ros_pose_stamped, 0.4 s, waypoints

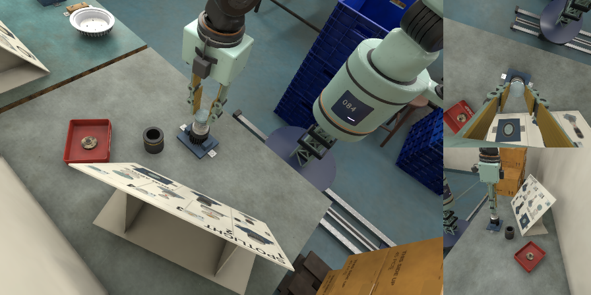R 706 -310 157, 0 0 -100, -16 99 0, 43. Base. Camera 1058 -59 678, -49 -23 -84, -66 73 19
pose: {position: {x: 0.7057, y: -0.3104, z: 0.1573}, orientation: {x: 0.082, y: -0.997, z: 0.002, w: 0.000}}
gripper: {position: 0.0433}
base: {forward: 0.0000, left: 0.0000, turn_left: 0.000}

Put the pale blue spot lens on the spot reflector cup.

pose: {position: {x: 0.7061, y: -0.3106, z: 0.1533}, orientation: {x: 0.082, y: -0.997, z: 0.002, w: 0.000}}
gripper: {position: 0.0336}
base: {forward: 0.0000, left: 0.0001, turn_left: 0.000}
